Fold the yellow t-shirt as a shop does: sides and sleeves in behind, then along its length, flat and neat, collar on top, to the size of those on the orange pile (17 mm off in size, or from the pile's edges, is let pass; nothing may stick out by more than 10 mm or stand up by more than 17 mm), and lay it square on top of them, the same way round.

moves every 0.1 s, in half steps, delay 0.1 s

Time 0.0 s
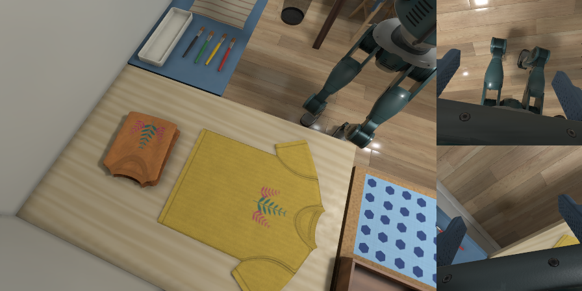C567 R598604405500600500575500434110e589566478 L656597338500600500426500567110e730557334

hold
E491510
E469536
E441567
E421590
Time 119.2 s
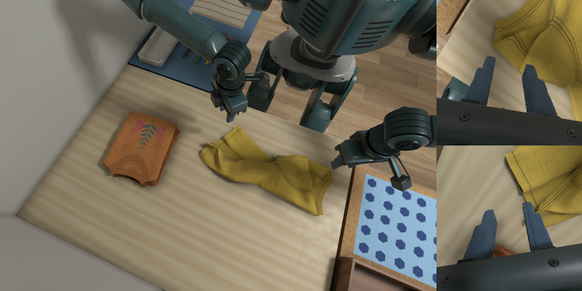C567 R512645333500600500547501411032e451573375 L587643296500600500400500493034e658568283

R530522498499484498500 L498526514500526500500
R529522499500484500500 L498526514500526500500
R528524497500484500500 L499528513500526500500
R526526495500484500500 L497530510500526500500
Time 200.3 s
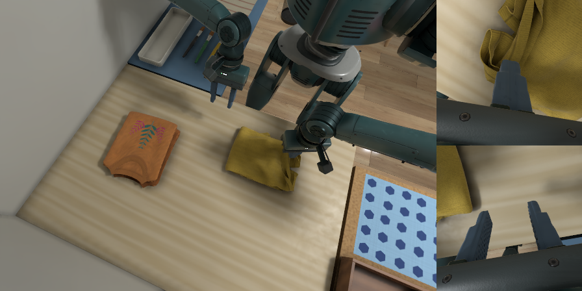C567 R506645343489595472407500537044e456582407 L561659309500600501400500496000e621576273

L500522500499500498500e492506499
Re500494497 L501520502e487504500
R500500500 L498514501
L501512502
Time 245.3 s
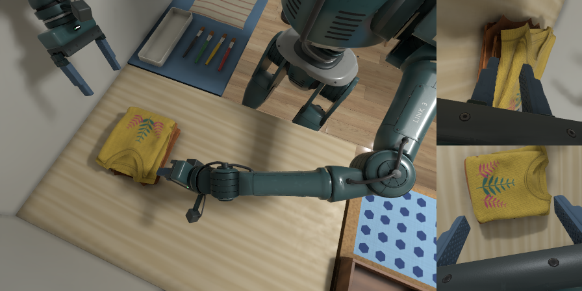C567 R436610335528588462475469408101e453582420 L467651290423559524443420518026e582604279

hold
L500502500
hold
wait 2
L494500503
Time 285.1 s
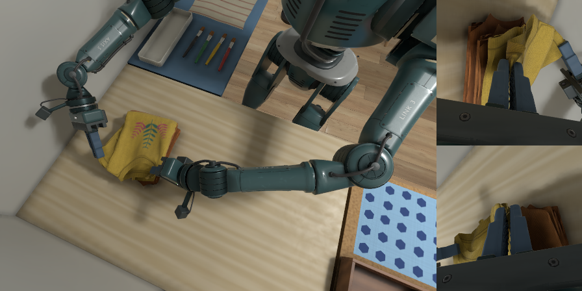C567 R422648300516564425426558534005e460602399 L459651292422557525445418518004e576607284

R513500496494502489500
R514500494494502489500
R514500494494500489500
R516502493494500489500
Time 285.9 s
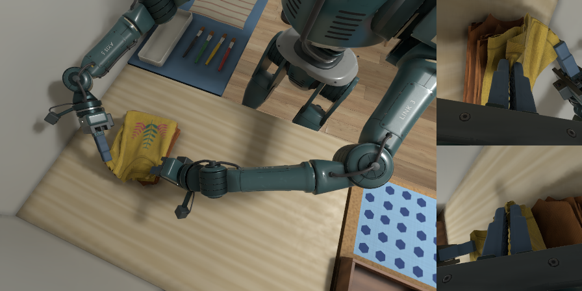C567 R428649298524556421435570530005e462606398 L459651292422557525445418518004e576607284

R506506497499500499500
R501504499
hold
hold
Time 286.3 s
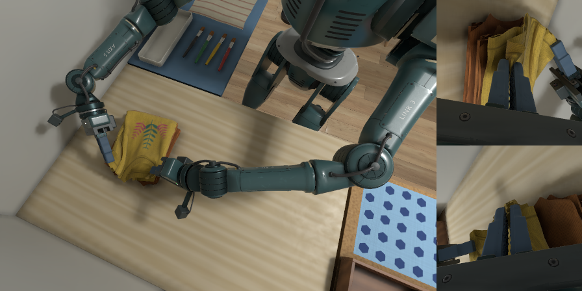C567 R429650297525556421436571530005e462607398 L459651292422557525445418518004e576607284

hold
R499500501501500501500 L500496500
R494502503501500504500 L501492501500500497500
R490502504503498508500 L501486501
R487502504504498510500 L501484504499500496500
R487502504504500510500 L501482504499500496500
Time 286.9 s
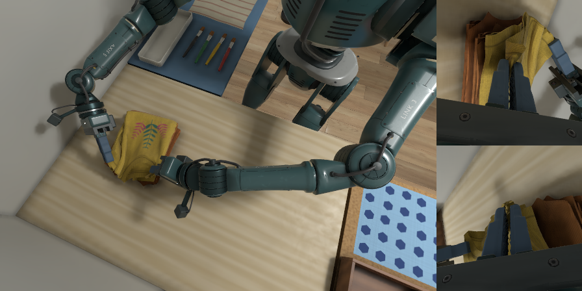C567 R428651298523557422433568530005e462606398 L460650292423558525444419518004e576606284

R486504506504500510500 L501480504499498496500
R486504506506500511500 L501484504500498494500
R486504506506500511500 L500484506499500496500
R486506506506500511500 L501486507499502496500
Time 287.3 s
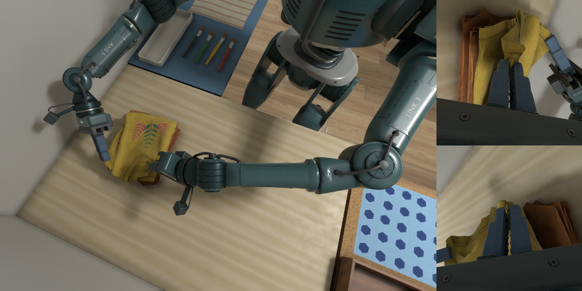C567 R425651299519562424428562532005e461605398 L460646293425561524441421518004e576602282

R486508506506500511500 L503486506499500496500
R486508506506500511500 L501486504499500493500
R486508506507500513500 L500486506
R486508506506500514500 L500486508499500496500
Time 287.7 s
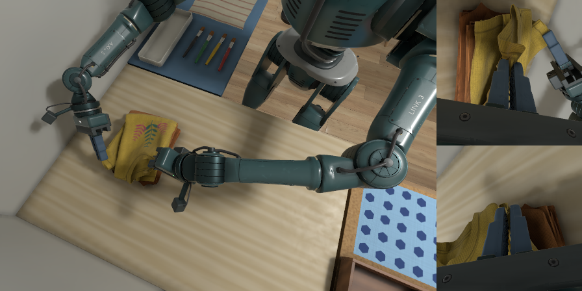C567 R422653300514566426424555534005e461604398 L460643294426564523439423519004e575599282

R484508504504500513500 L501486507497500494500
R484512504506500511500 L501484507499500493500
R486514506506500511500 L500486508499500493500
R487512507506500511500 L500488508497500494500
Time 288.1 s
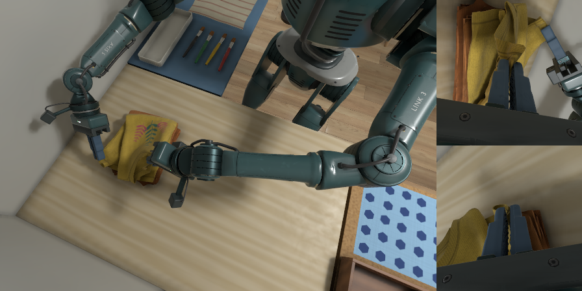C567 R419655301507570429419545537005e461603398 L460640296430568522435426520004e574595282

R489510506504500510500 L500488508499500496500
R492508503504500507500 L500490506500500497500
R494508503503500506500 L499494504500500497500
R496504501 L500496503
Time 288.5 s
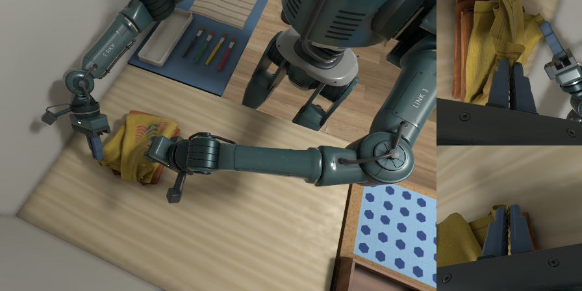C567 R416657302502573432416538538005e461603397 L460637298432570522433429521004e572592282

hold
hold
hold
hold
R500500500499500499507
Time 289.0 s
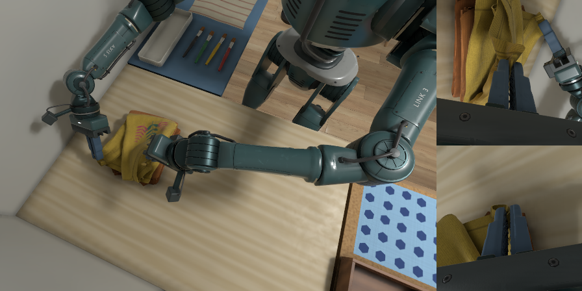C567 R416658302501573432415537538005e461603397 L460637298433571522433429521004e572592282

R500498500499502499515
hold
R497496500500500500504
R497494500
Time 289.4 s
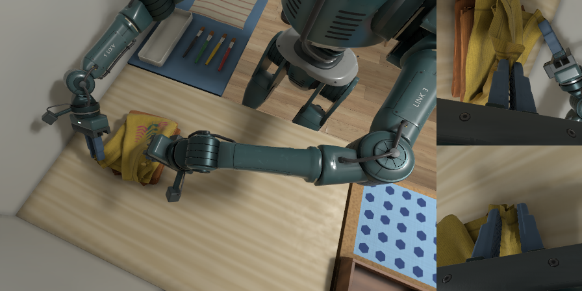C567 R416657302501573432416538539021e461603398 L460637298433571522433429521004e572592282

R499494501
R499490504504500501500
R497484506506498503505
R501476504510498507500
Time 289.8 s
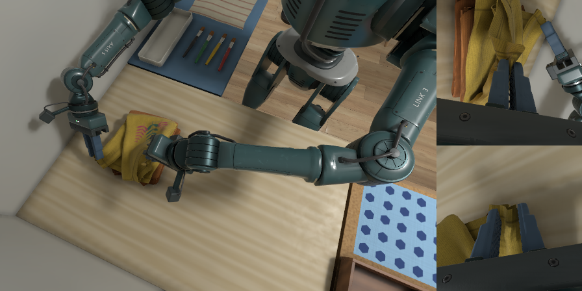C567 R415656303501574433416537539025e460602398 L460637298433571522433429521004e572592282

R504474501514498511504
R513476493518496516500 L500500500
R517480489523496520504
R523486486523498520500
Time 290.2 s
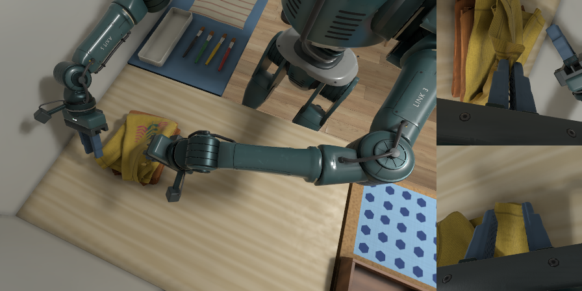C567 R417651302496581441412524540034e459597398 L460637298433571522433429521004e572592282

R521492485521498521503
R521500485520498520500
R518502487518500518500
R514504492514500514500
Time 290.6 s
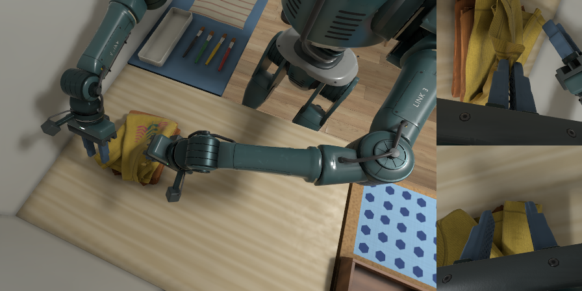C567 R421649299485587453409506541037e459591394 L460637298433571522433429521004e572592282

R510504493511500511500
hold
R501502499503500503503
R499500501
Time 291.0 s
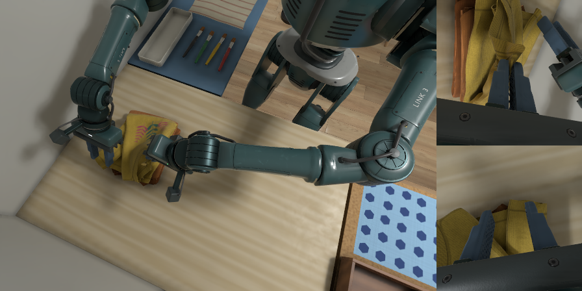C567 R423650298477589460409495542037e461590390 L460637298433571522433429521004e572592282

hold
hold
hold
R500506500499506499497
R500512500500512497500
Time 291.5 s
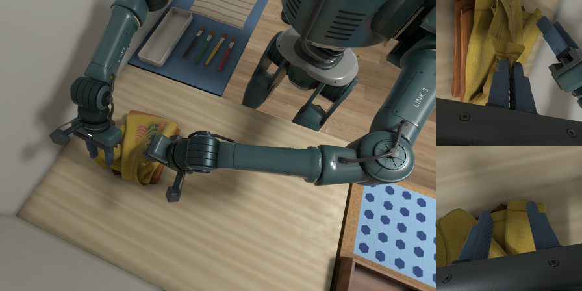C567 R423650298477589461409495542040e461589390 L460637298433571522433429521004e572592282

R500518500503516497500
R497520500503518494500
R499520501501514496500
R499518501501510499500
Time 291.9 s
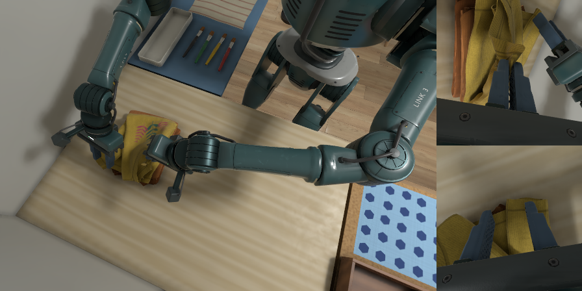C567 R423654298475590465415497553037e462591387 L460637298433571522433429521004e572592282

R500514500
R500510500500502500497
R500506500
hold
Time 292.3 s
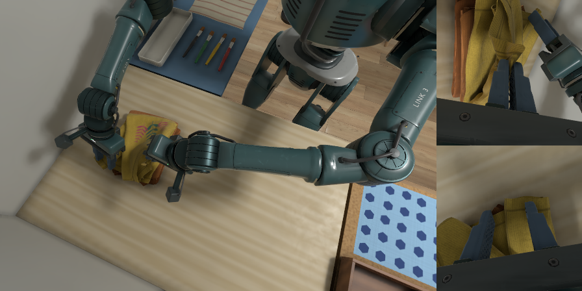C567 R423657298474590466417497555034e463592386 L460637298433571522433429521004e572592282

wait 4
R500500500
R500502500503502500500
R500504500
hold
R500502500
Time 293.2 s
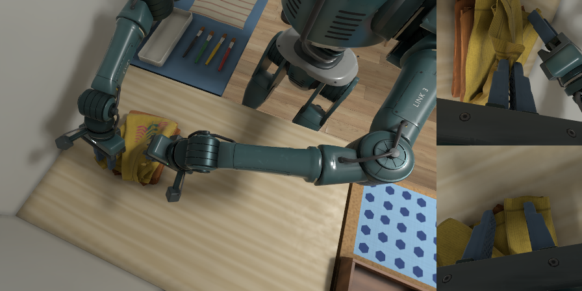C567 R423657298474591467417497556034e463592385 L460637298433571522433429521004e572592282

R500504500
hold
R500504500
hold
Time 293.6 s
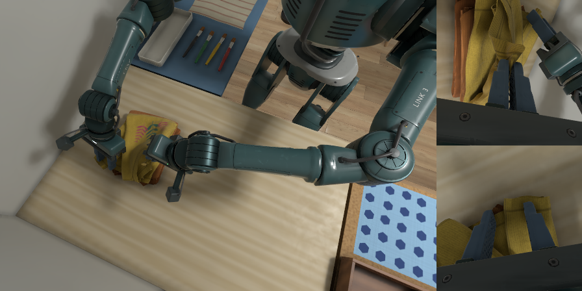C567 R423658298474591467417497556034e464593385 L460637298433571522433429521004e572592282

R500502500
R500502500
R500504500
hold
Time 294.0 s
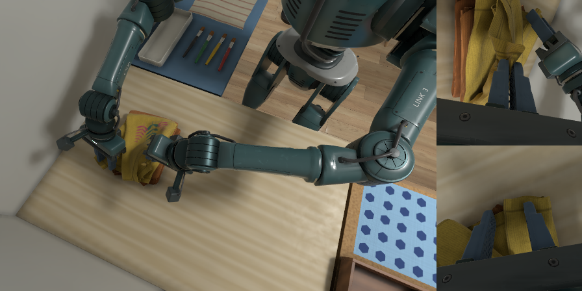C567 R423658298474591467417497556034e464593385 L460637298433571522433429521004e572592282

R500504500
hold
R500502500
R500502500
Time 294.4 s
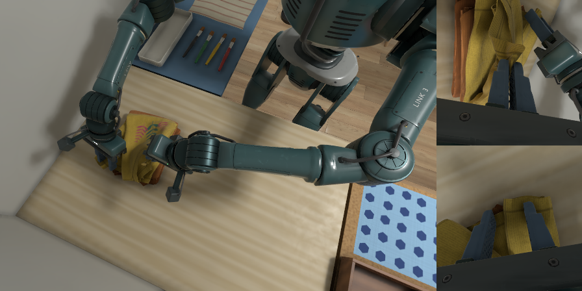C567 R423659298474591467417497556034e464593385 L460637298433571522433429521004e572592282

R500504500
hold
R500502500
R500502500
R500504500
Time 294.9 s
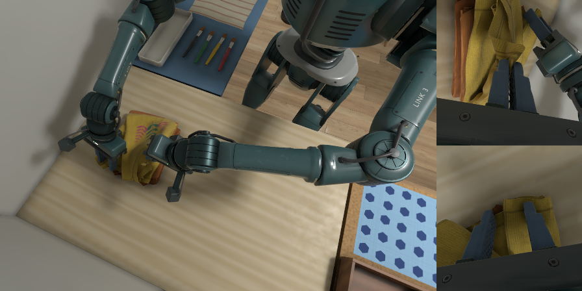C567 R423660298474591467417497556034e464593385 L460637298433571522433429521004e572592282

R500504500
R500504500
R500500500
hold
hold
